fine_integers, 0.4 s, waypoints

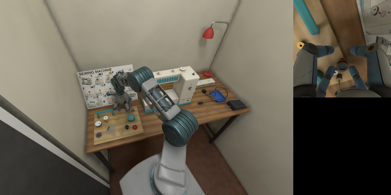R 648 21 757, 0 -1 -100, 23 -97 1, 62, tips 0 -41 157, 40 0 158, 0 40 158, -41 0 158. Base. Head -26 47. Camera 12 128 1536, 61 -30 -74, -44 -90 0
64834,2127,75661,31055,3681,-36,6222,0,-4079,15747,4036,0,15769,0,4043,15794,-4078,0,15779,0,0,0,-4545,8260

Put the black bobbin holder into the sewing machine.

64843,2129,74651,31059,3711,27,6204,0,-4042,15820,4017,0,15760,0,4047,15789,-4083,0,15774,-1,0,-1,-4546,8260
